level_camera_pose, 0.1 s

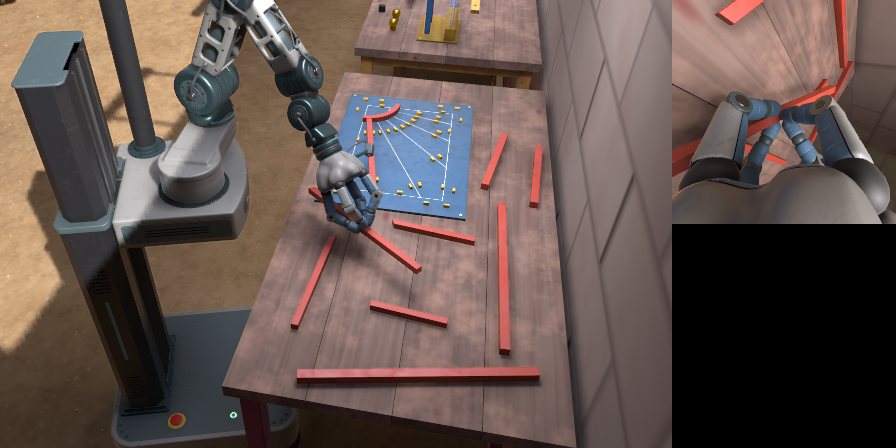R 60 895 1019, 45 72 -54, -22 -49 -84, 10, tips 0 -19 155, 8 0 151, 0 10 151, -20 0 155. Base. Camera 980, 0 66 75, 100 0 0
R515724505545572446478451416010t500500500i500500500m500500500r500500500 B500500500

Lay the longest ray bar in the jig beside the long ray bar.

R517723510553572455492451413000t500517491i485500490m500484490r526500485
